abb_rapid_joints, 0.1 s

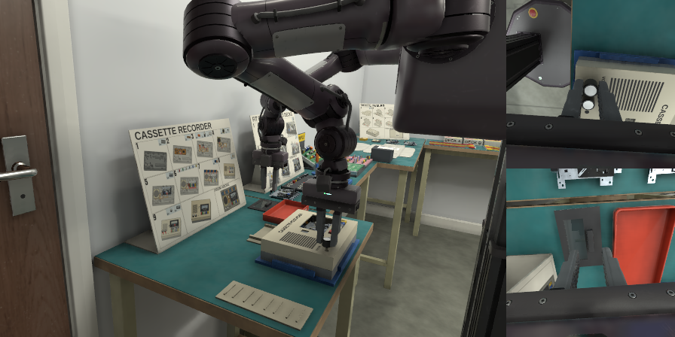R joints 93 33 -125 81 -57 7 47, 529 -231 855, 0 0 -100, -100 -3 0, 29. L joints 83 27 -119 132 -69 -26 102, 233 95 871, 0 0 -100, 100 0 0, 19. Torso joints 789. Base. Camera 63 758 1183, 46 -86 -24, -88 -48 3
T_ROB_R: MoveAbsJ [92.9,33.4,-125.3,80.7,-57.1,7.4,47.3], vmax, fine, tool0;
T_ROB_R: g_MoveTo 28.9;
T_ROB_L: MoveAbsJ [83.3,26.5,-118.9,132.3,-69.3,-25.6,102.3], vmax, fine, tool0;
T_ROB_L: g_MoveTo 18.7;
Set_torso [788.9];
Set_base [0.0,0.0,0.0];

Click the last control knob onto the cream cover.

T_ROB_R: MoveAbsJ [91.2,32.6,-125.4,78.9,-55.9,7.1,46.7], vmax, fine, tool0;
T_ROB_R: g_MoveTo 23.9;
T_ROB_L: MoveAbsJ [83.1,26.3,-119.0,132.0,-69.3,-25.7,102.3], vmax, fine, tool0;
T_ROB_L: g_MoveTo 0.3;
Set_base [0.1,0.0,0.0];
